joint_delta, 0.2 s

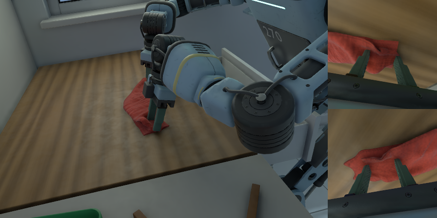R joints 104 48 -82 116 69 -92 102, 483 -229 817, 13 -9 -99, 58 81 1, 50. L joints 96 22 -74 104 52 -98 81, 527 68 819, 31 3 -95, -12 99 -1, 50. Torso joints 358. Base. Camera 580 693 1225, -11 -85 -51, -98 19 -10

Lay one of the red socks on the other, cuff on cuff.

R511505510509518484494501 L510512513516521484488500 B500500500
